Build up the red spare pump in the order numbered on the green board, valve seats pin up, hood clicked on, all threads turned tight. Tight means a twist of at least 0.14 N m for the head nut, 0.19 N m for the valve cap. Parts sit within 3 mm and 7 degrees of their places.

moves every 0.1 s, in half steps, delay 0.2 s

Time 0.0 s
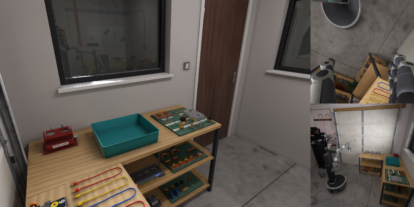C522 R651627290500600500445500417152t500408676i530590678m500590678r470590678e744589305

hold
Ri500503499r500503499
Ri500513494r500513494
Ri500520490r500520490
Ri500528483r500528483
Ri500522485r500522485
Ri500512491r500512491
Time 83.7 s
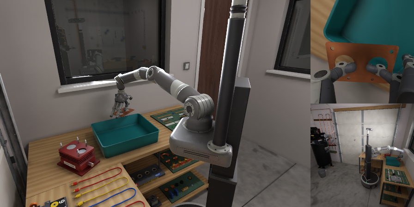C522 R426658593500600500455500411023t500473658i530613666m500519659r470612667e498565529

R504496502 B506500513
R508496506
hold
hold
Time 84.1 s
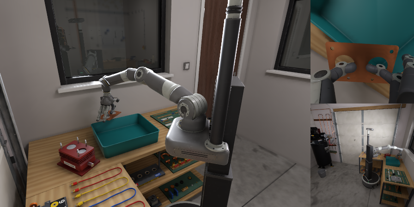C522 R406658580501600500464501407023t500473658i530613666m500519659r470612667e484565524

hold
hold
hold
R492490470500514500500
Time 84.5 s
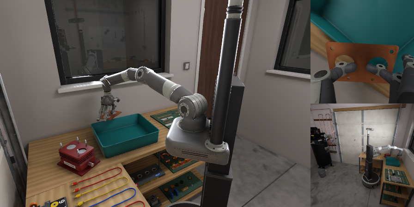C522 R407658580500600500464500407023t500473658i530613666m500519659r470612667e485565524

R485480438500530500500
R482474425500536500500
R483476427500538500500
R483478427500538500500
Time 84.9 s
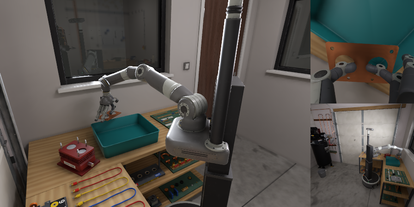C522 R405656574500600500454500411023t500473658i530613666m500519659r470612667e485559522

R482476425500536500500
R482476422500536500500
R482476425499538499500
R483476427497538500500
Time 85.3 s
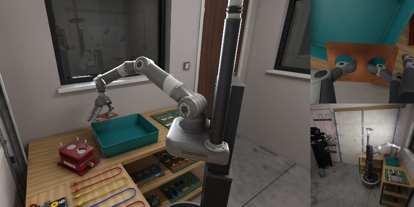C522 R401651557500600501430500429023t500473658i530613666m500519659r470612667e484548515

R482476425499536501500
R482476425500536500500
R482476425499536499500
R480478427499536499500e492480467
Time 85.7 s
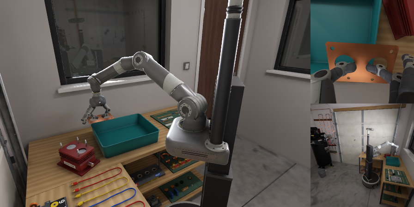C522 R397646541500600500412500452023t500473658i530613666m500519659r470612667e483540507

R482478425500536500500
R482476425500536500500
R482476425500538500500
R482478425499538499500
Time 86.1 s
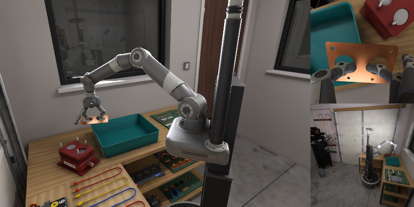C522 R393642524500600500402500479023t500473658i530613666m500519659r470612667e481534498

R482476425499536499500
R482476428500536500500
R483476427500536500500
R482476425500536500500
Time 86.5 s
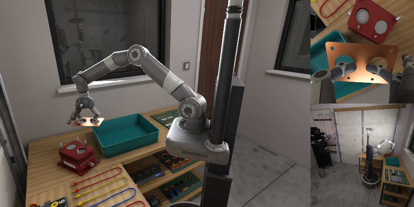C522 R389637507501600500400501508023t500473658i530613666m500519659r470612667e478530489

R483478430500536500500
R485482441500530500500
R488484457500522500500
R494490476500512500500
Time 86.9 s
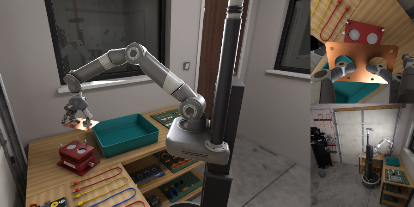C522 R385632491500600500407500536023t500473658i530613666m500519659r470612667e477528479

hold
hold
hold
R494522490
